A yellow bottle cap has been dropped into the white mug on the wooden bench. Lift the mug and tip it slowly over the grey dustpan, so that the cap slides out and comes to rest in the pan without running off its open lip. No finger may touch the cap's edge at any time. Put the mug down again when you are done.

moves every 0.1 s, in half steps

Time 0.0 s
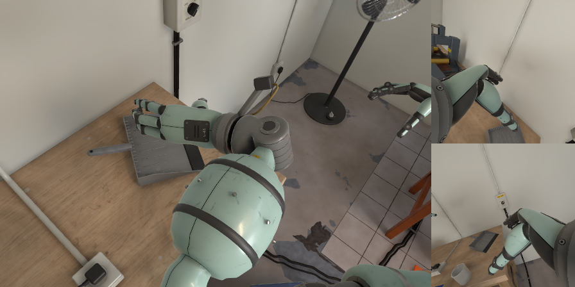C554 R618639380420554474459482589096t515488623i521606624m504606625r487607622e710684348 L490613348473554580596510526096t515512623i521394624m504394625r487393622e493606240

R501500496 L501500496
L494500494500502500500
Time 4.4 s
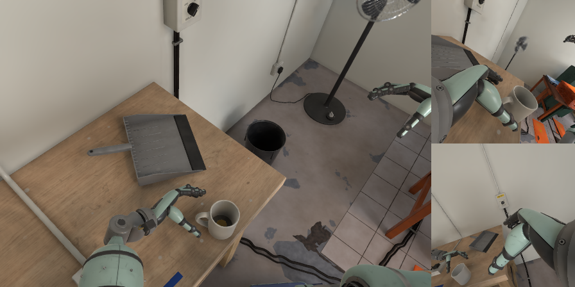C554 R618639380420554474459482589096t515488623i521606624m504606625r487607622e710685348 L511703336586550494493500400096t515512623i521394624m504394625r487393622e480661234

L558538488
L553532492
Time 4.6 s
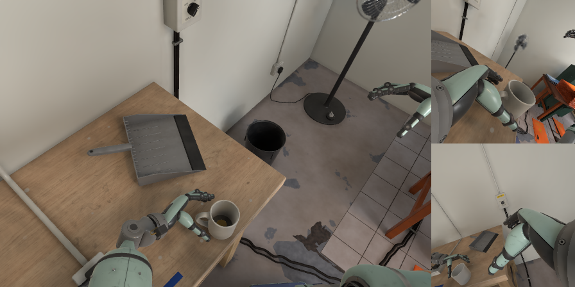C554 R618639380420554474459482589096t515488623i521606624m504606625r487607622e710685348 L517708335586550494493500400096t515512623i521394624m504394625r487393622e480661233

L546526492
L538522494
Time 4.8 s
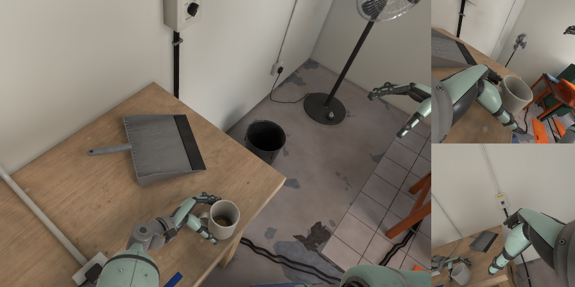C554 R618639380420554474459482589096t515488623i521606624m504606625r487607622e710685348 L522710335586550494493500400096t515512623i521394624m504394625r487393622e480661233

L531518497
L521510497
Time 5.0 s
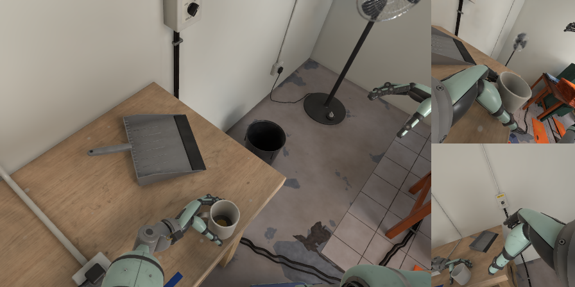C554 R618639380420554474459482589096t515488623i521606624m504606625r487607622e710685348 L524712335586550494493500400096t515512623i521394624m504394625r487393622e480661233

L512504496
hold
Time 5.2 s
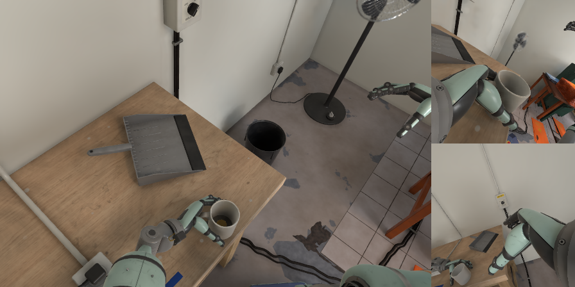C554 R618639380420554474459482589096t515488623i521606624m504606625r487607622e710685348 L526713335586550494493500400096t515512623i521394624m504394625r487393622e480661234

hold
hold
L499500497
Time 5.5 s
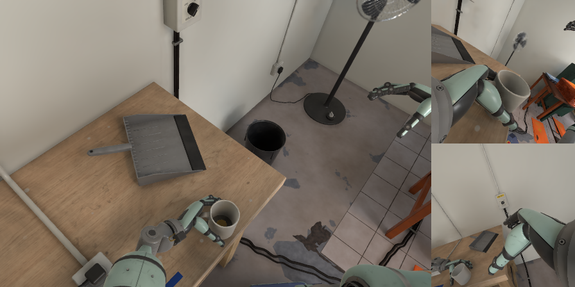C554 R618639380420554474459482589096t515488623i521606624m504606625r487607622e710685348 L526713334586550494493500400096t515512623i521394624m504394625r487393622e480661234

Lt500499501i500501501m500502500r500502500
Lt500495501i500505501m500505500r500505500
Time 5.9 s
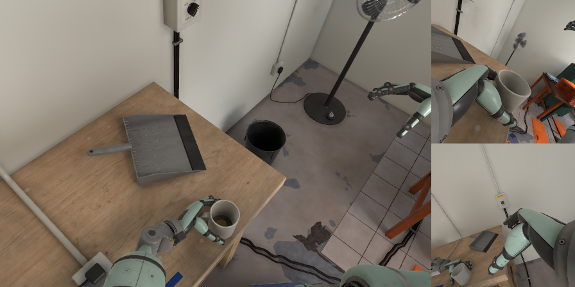C554 R618639380420554474459482589096t515488623i521606624m504606625r487607622e710685348 L526713334586550494493500400090t515506624i521401625m504400625r488400622e480661234

Lt500489500i500510500m500511500r500511500
Lt500489500i500510500m500511500r500511500
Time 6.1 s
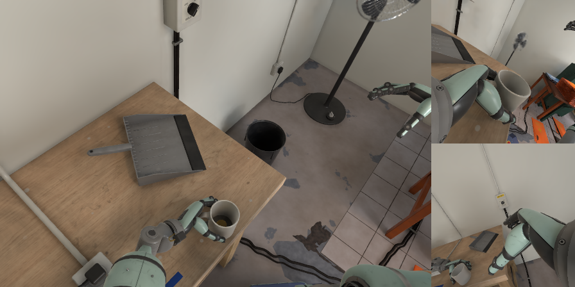C554 R618639380420554474459482589096t515488623i521606624m504606625r487607622e710685348 L526713334586550494493500400080t515501624i521405626m504405625r488405622e480661234

Lt500489500i500499500m500511500r500511500
Lt500496500i500501500m500499500r500504500
Lt501481500i500510501m500503500r500502500
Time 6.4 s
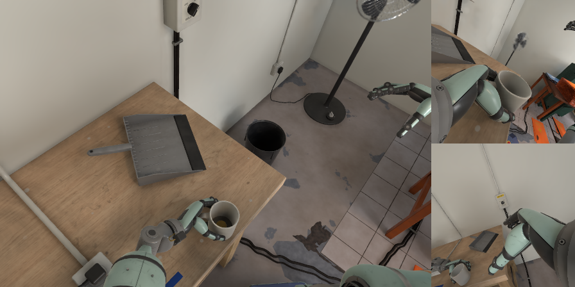C554 R618639380420554474459482589096t515488623i521606624m504606625r487607622e710685348 L526713335586550494493500400074t515497624i521407626m504410625r487411622e480661234

Lt502465496i499520500m500507499r500504500
L499496497t502458493i499522499m500512499r500506500
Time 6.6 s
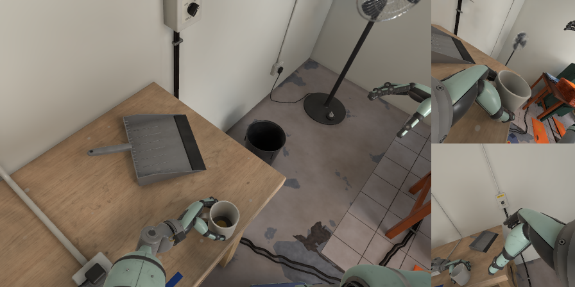C554 R618639380420554474459482589096t515488623i521606624m504606625r487607622e710685348 L526713334586550494493500400071t515495624i521409626m504409625r487411622e480661234

L501490498497498498500
L499480497495494497500t502458492i500525498m501514498
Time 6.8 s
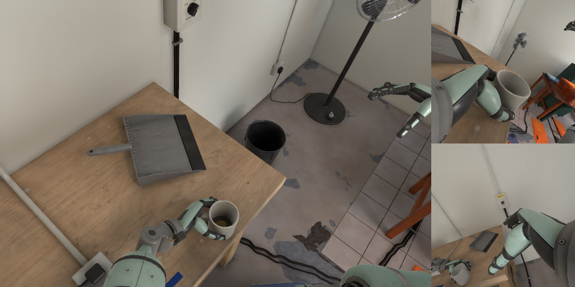C554 R618639380420554474459482589096t515488623i521606624m504606625r487607622e710685348 L526713334586550495494500400070t515494625i521409626m504409625r487411622e480661233

L499466497492490494500r501507500e498498503
L501454496488484492500
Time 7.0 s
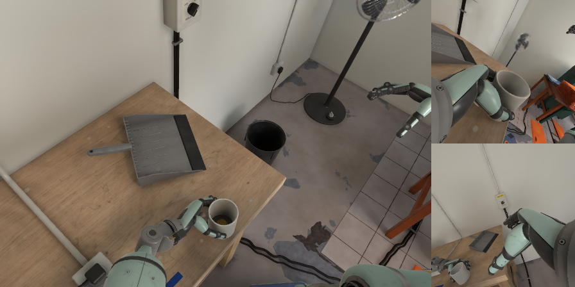C554 R618639380420554474459482589096t515488623i521606624m504606625r487607622e710685348 L526709335588548496498497400069t515494625i521410626m504410625r487411622e481660231

L498442499485478490500
L492438504480476487500
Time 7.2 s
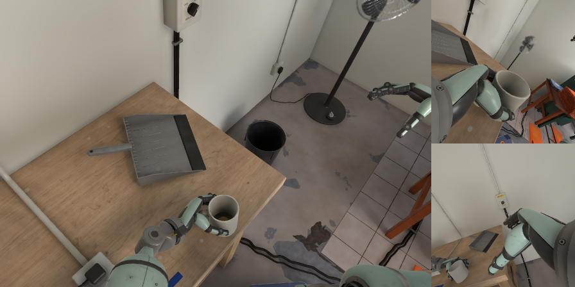C554 R618639380420554474459482589096t515488623i521606624m504606625r487607622e710685348 L526703335589545501505491401069t515494625i521410626m504410625r487411622e482659228

L486442517479474484500
L477450530479472484500
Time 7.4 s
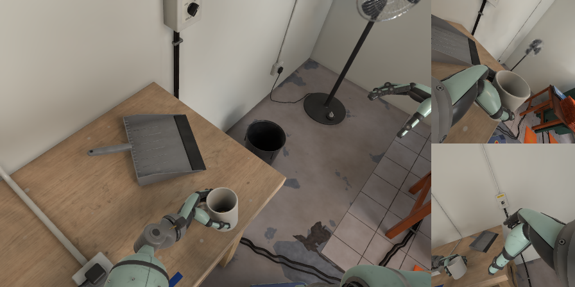C554 R618639379420554474459482589096t515488623i521606624m504606625r487607622e710685348 L524697337591540506514482403069t515494625i521410626m504410625r487411622e483656227

L469462542478472483500
L464470553478472483500
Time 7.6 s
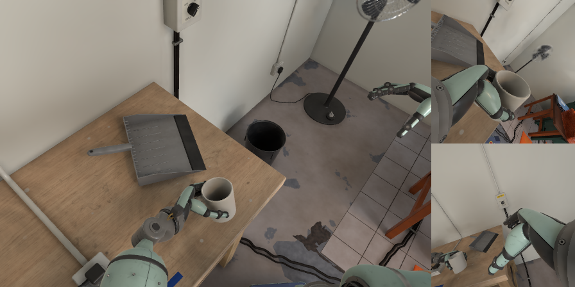C554 R618639380420554474459482589096t515488623i521606624m504606625r487607622e710685348 L521693342593535513523473406069t515494625i521410626m504410625r487411622e482653228

L459480562478474483500
L453488570477474484500
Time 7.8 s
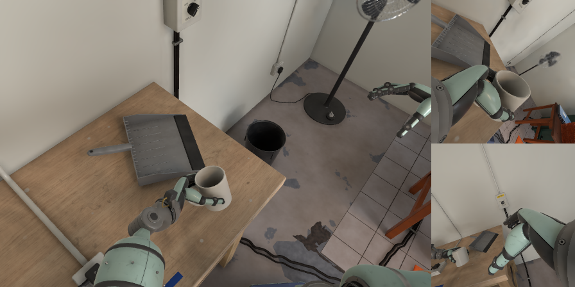C554 R618639380420554474459482589096t515488623i521606624m504606625r487607622e710685348 L518691347593532517528466410069t515494625i521410626m504410625r487411622e480652233

L452494576477474484500
L449498579478474483500
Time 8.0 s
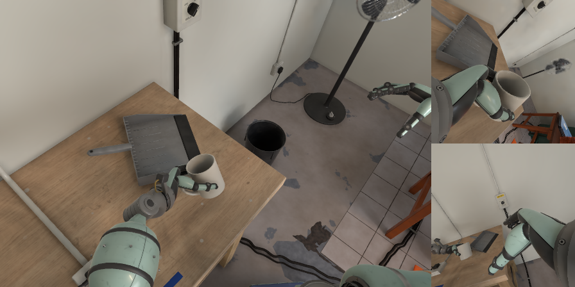C554 R618639380420554474459482589096t515488623i521606624m504606625r487607622e710685348 L512690358593527525536454419069t515494625i521410626m504410625r487411622e477651240

L446498581478474483500
L444498583478474483500
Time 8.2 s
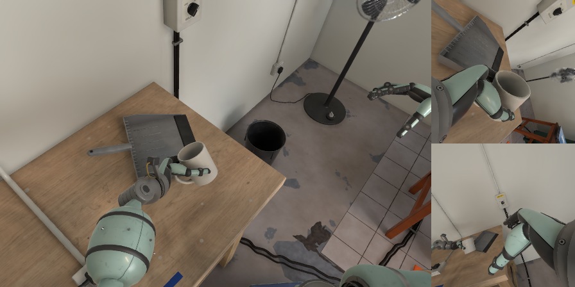C554 R618639380420554474459482589096t515488623i521606624m504606625r487607622e710685348 L508690365592524530538447425069t515494625i521410626m504410625r487411622e475652248

L446498584478474483500
L447500583476474482500
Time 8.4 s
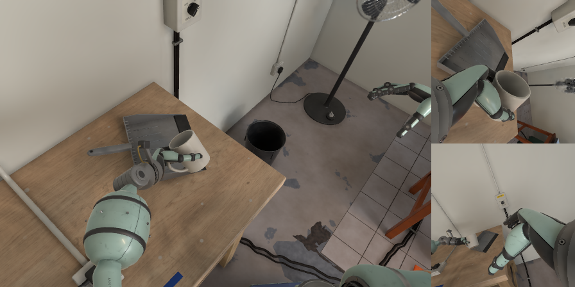C554 R618639380420554474459482589096t515488623i521606624m504606625r487607622e710685348 L502690375591521536541438433069t515494625i521410626m504410625r487411622e474654257

L449500579476474482500
L453500574476474482500
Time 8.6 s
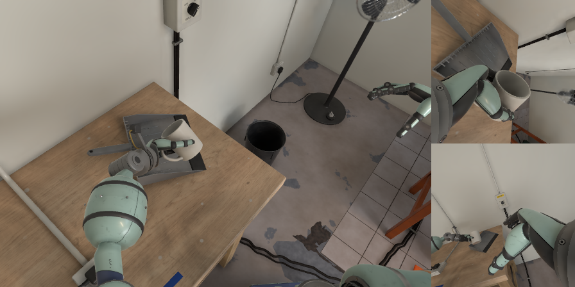C554 R618639380420554474459482589096t515488623i521606624m504606625r487607622e710685348 L495690387588518545543427446069t515494625i521410626m504410625r487411622e474656265

L459500564476476482500e507516598
L466502552478478483500e510508593
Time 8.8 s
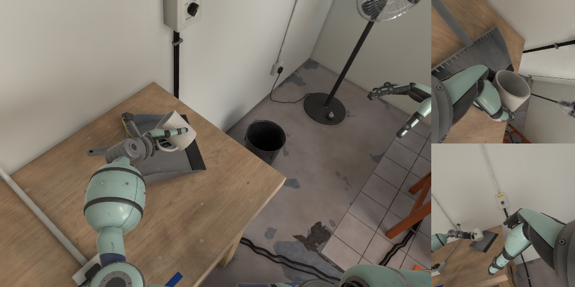C554 R618639380420554474459482589096t515488623i521606624m504606625r487607622e710685348 L490691395585517550542420457069t515494625i521410626m504410625r487411622e474658273

L478500533484484487500
L489502517491490492500
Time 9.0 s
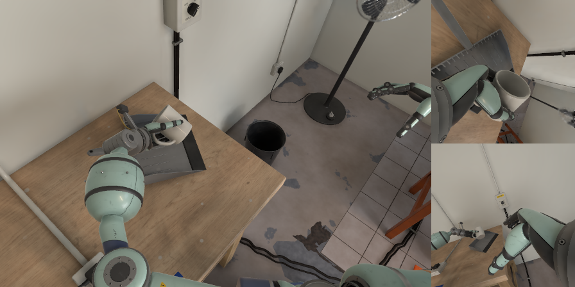C554 R618639380420554474459482589096t515488623i521606624m504606625r487607622e710685348 L487691400582516554540415465069t515494625i522410626m504410625r487411622e475658278

L495498504
L498496499500498500500
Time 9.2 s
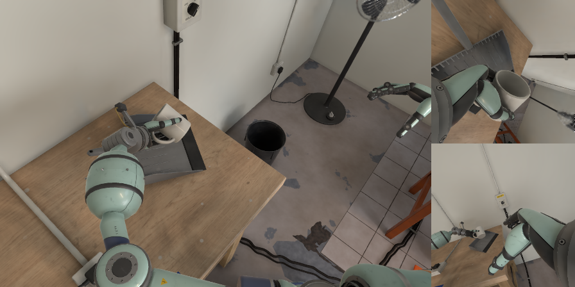C554 R618639380420554474459482589096t515488623i521606624m504606625r487607622e710685348 L486692401581516556539414467069t515494625i522410626m504410625r487411622e475658280

L502496497500498500500
Lt504458491i498523498m500513499
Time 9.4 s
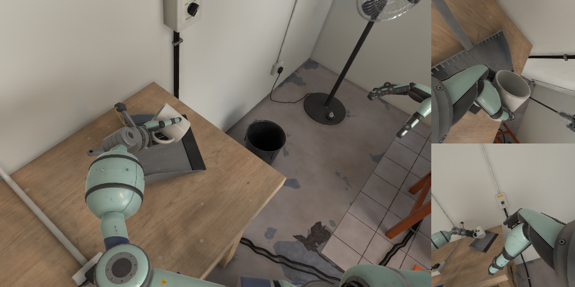C554 R618639380420554474459482589096t515488623i521606624m504606625r487607622e710685348 L486692401581516556539414467069t515494625i522410626m504410625r487411622e475658280

hold
hold
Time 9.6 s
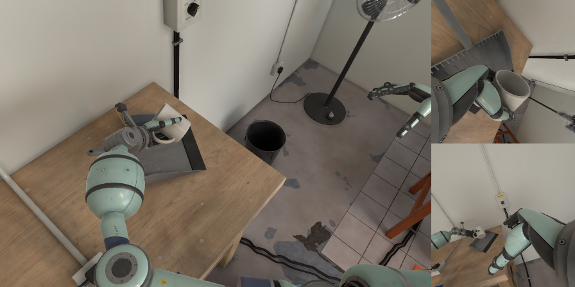C554 R618639380420554474459482589096t515488623i521606624m504606625r487607622e710685348 L486692401581516556539414468069t517494625i521409625m504409625r487411622e475658280

L498498499497498498500
L496502502492494494500t501460492i500525499m501514499r502507500
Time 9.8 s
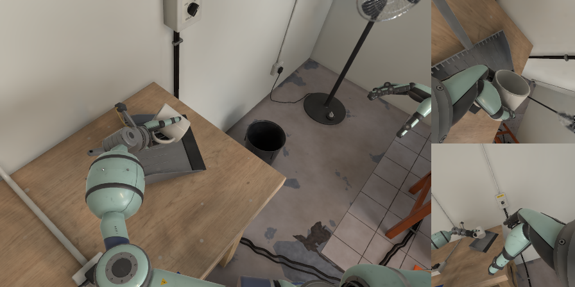C554 R618639380420554474459482589096t515488623i521606624m504606625r487607622e710685348 L486692401581516557539413469069t517493625i520409625m503409625r487411622e475658280

L498506503488490489500
L501512503482486483500t500462493r502506500
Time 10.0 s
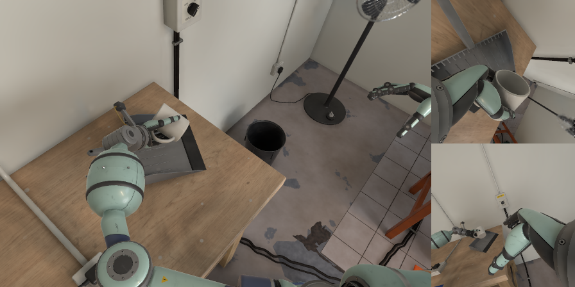C554 R618639380420554474459482589096t515488623i521606624m504606625r487607622e710685348 L486693402579516559537411474069t517493625i521409625m504409625r487411622e476658281

L503516499478484478500
L504518493478484478500t499462493i499524499
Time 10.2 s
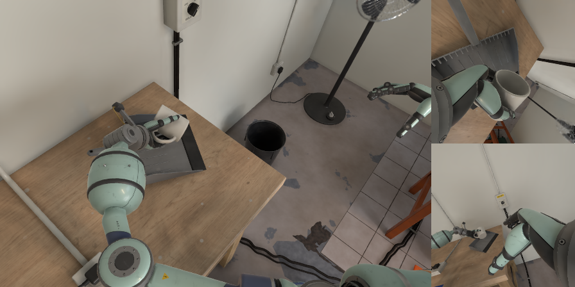C554 R618639380420554474459482589096t515488623i521606624m504606625r487607622e710685348 L486694402577515561533408481069t517493625i521409625m504409625r488411622e476658283

L506520492478486478500
L508522491478488478500
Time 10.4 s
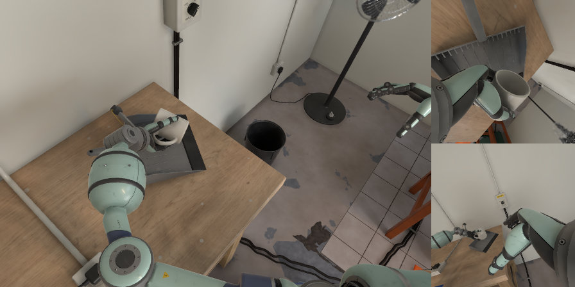C554 R618639380420554474459482589096t515488623i521606624m504606625r487607622e710685348 L486697402574514565524403493069t517493625i521409625m504409625r488411622e476658284

L507522493480490479500
L504520493480490479500
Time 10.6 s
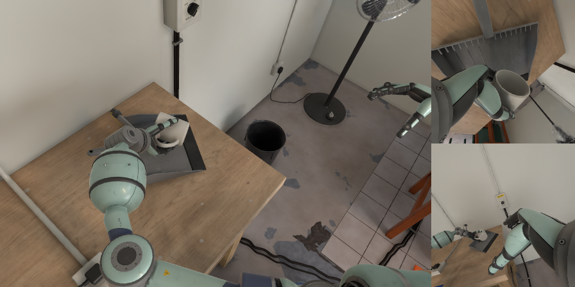C554 R618639380420554474459482589096t515488623i521606624m504606625r487607622e710685348 L487700402573513567517401502069t516493625i521409625m504409625r488411622e476659285

L503518495484492480500
L502516497486492481500
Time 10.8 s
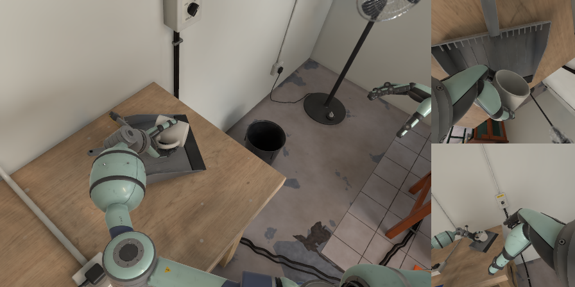C554 R618639380420554474459482589096t515488623i521606624m504606625r487607622e710685348 L487702402571512569509401508069t516493625i521409625m504409625r488411622e477660286

L499512497488494482500
L499508497489494483500
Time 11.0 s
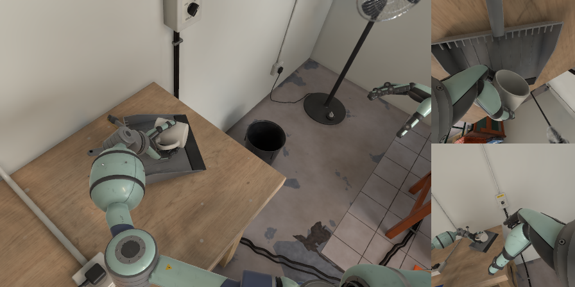C554 R618639380420554474459482589096t515488623i521606624m504606625r487607622e710685348 L487704402570511570502401514069t516493625i521409625m504409625r488411622e477661288

L498508499491494484500t499462492
L497504498492494487500
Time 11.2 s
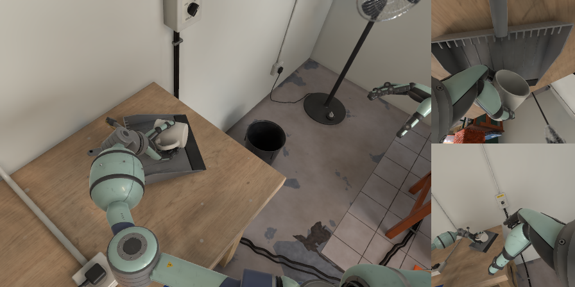C554 R618639380420554474459482589096t515488623i521606624m504606625r487607622e710685348 L486705402569509571496402517069t516493625i521409625m504409625r488411622e478661290

L497500498493496488500
L496496499493496488500
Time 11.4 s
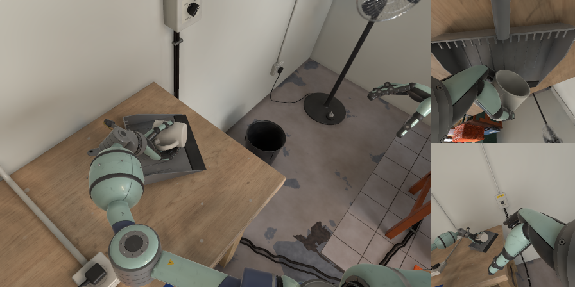C554 R618639380420554474459482589096t515488623i521606624m504606625r487607622e710685348 L486705402569509572491402520069t516493625i521409625m504409625r488411622e478662291

L497496501493496488500
L498494499495496489500
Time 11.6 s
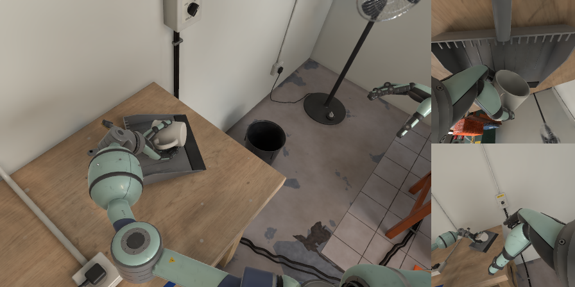C554 R618639380420554474459482589096t515488623i521606624m504606625r487607622e710685348 L485705403568508573486404523069t516494624i521409625m504409625r488411622e479662293

L498494499496496488500
L498492496496496488500
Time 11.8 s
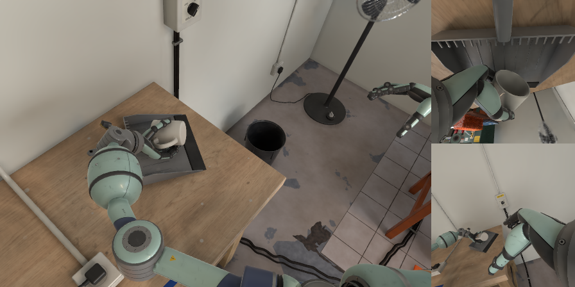C554 R618639380420554474459482589096t515488623i521606624m504606625r487607622e710685348 L484705403567506574482405524069t516494624i521409625m504409625r488411622e479663294

L498494496496498488500t499463493i499523499r501506500
L501494496496498488500
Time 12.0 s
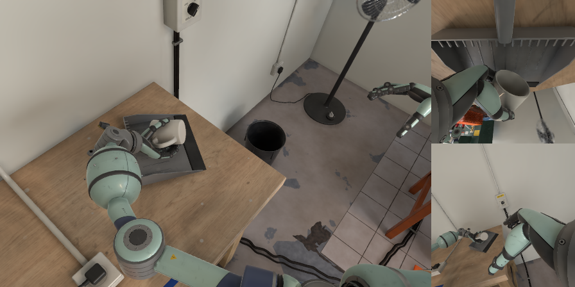C554 R618639380420554474459482589096t515488623i521606624m504606625r487607622e710685348 L484704403566504575477406525069t516494624i521409625m504409625r488411622e480663295

L502494497496498488500
L502492497496498488500
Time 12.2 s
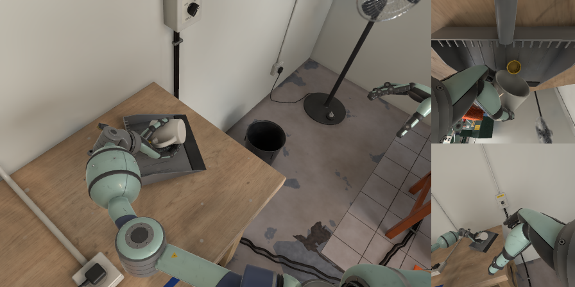C554 R618639380420554474459482589096t515488623i521606624m504606625r487607622e710685348 L484704403566503575474407526069t515494624i521409625m504409625r488411622e480664296

L501492496496498488500
L502492494496498488500
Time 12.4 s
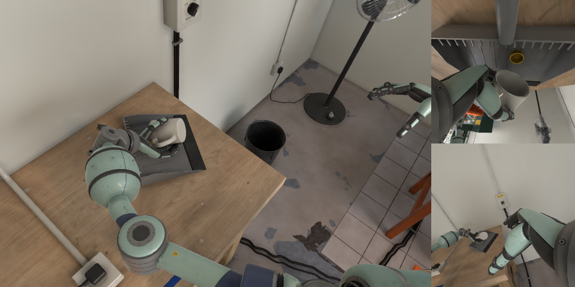C554 R618639380420554474459482589096t515488623i521606624m504606625r487607622e710685348 L484703403566500576468409528069t515494624i521409625m504409625r488411622e481664297

L503494495498498489500
L504494493498498489500
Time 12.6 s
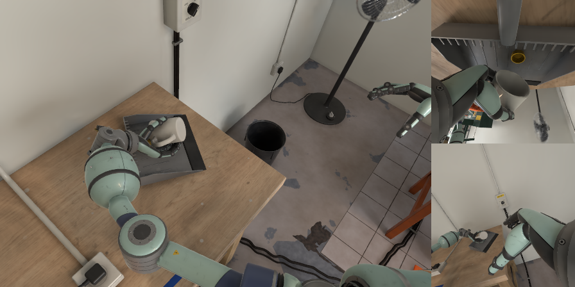C554 R618639380420554474459482589096t515488623i521606624m504606625r487607622e710685348 L484703403565498576464411529069t515494624i521409625m504409625r488411622e481665298

L504496493498498489500e519526539
L504494493499498487500
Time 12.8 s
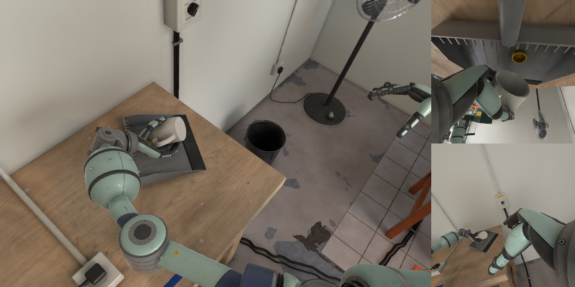C554 R618639380420554474459482589096t515488623i521606624m504606625r487607622e710685348 L484703403564497576461413529069t515494624i521409625m504409625r488411622e481666298

L504498493499500490500
L503494495499500494500
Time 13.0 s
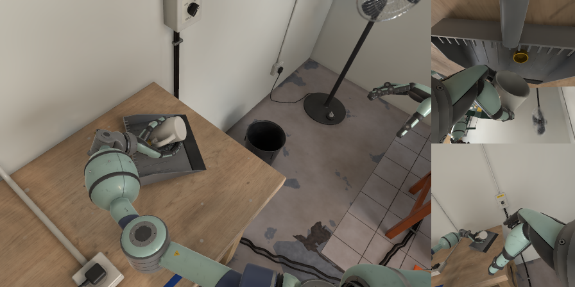C554 R618639380420554474459482589096t515488623i521606624m504606625r487607622e710685348 L484703403564494577457415530069t515494624i521409625m504409625r488411622e482668299

hold
hold
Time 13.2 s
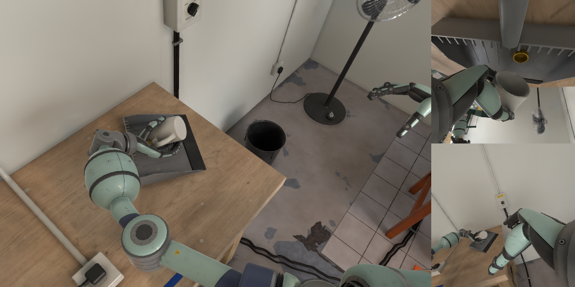C554 R618639380420554474459482589096t515488623i521606624m504606625r487607622e710685348 L484702403564494577456416530069t515494624i521409625m504409625r488411622e482668299

L504496493
hold
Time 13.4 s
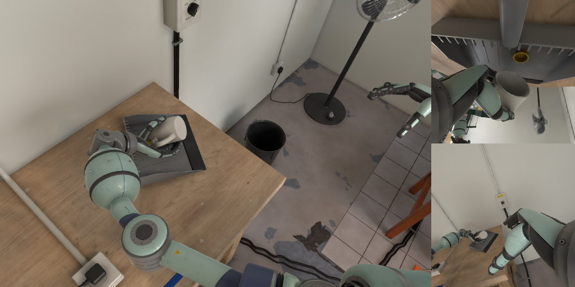C554 R618639380420554474459482589096t515488623i521606624m504606625r487607622e710685348 L484702403564494577456416530069t515494624i521409625m504409625r488411622e482668299

hold
L503494495505502503500
